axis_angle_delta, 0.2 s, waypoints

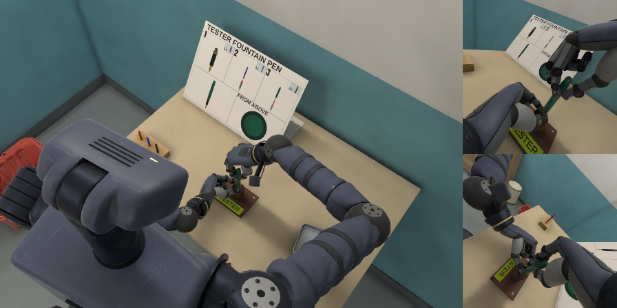R 490 4 141, 0 -1 -100, 1 100 -1, 5, tips 16 37 123, 23 54 124, 6 60 125, -10 42 56, -22 42 51. L 487 13 64, 58 -64 -50, -74 -67 0, 0, tips 16 -38 123, 16 -57 125, 7 -45 63, -10 -43 56, -22 -42 51. Base. Camera -85 -262 1274, 47 24 -85, 45 -89 0

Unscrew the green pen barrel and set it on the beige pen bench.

right position: -0.1 0.0 0.1; rotation: 0.02 0.01 1.00 20.0; gripper: 0.0; thumb: -0.1 0.8 -0.3; index: -0.1 -0.3 -0.1; middle: 0.0 -0.5 -0.2; ring: 0.0 0.0 0.0; little: 0.1 -0.1 0.1
left position: 0.0 -0.3 0.1; rotation: -0.68 0.20 -0.70 0.3; thumb: 0.9 -3.4 -1.9; index: 0.8 3.5 -2.1; middle: 0.0 0.0 0.0; ring: 0.0 0.0 0.0; little: 0.0 0.0 0.0
base: 0.0 0.0 0.0
